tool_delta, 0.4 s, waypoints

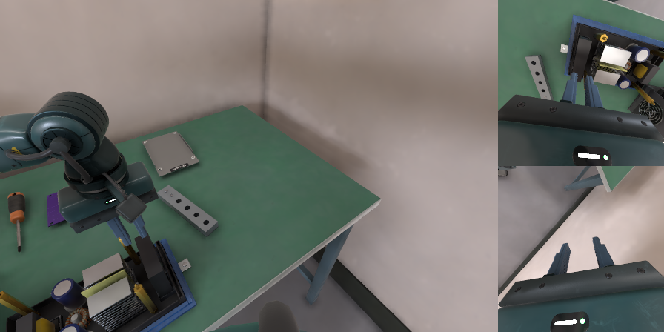R 438 229 149, 5 91 41, -12 -40 91, 43. L -197 344 225, 0 100 -1, -82 0 -57, 15. Base. Head 6 41. Camera 1299, 0 65 76, 100 0 0

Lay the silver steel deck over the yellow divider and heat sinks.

L500500500500500500500 B512494471
